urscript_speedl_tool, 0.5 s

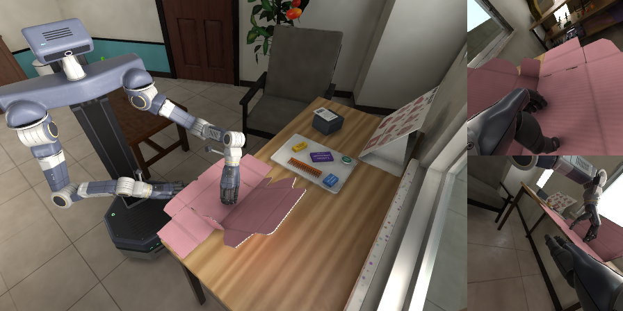R -293 924 661, 33 94 7, 92 -34 20, 30, tips 56 104 74, 27 143 96, 4 153 101, -18 145 98, -40 123 85. L -46 824 611, 0 100 -1, 17 1 99, 67, tips 16 -6 124, 21 -87 126, 4 -87 125, -12 -88 122, -27 -90 109. Base. Camera 1621, -2 70 71, 100 2 0

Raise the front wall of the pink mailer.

speedl(in_tool([-0.001, 0.021, -0.047, 0.00, -0.02, 0.06]), a=5) # right
rq_move(177) # right
set_thumb([0.000, 0.000, 0.000]) # right
set_index([0.000, 0.000, 0.000]) # right
set_middle([0.000, 0.000, 0.000]) # right
set_ring([0.000, 0.000, 0.000]) # right
set_little([0.000, 0.000, 0.000]) # right
speedl(in_tool([0.001, -0.001, 0.005, 0.00, 0.00, 0.00]), a=5) # left
rq_move(82) # left
set_thumb([-0.002, 0.000, 0.002]) # left
set_index([0.000, 0.000, 0.000]) # left
set_middle([-0.002, 0.000, 0.000]) # left
set_ring([0.000, 0.000, 0.000]) # left
set_little([0.000, 0.000, 0.000]) # left
set_base([0.000, 0.000, 0.000])
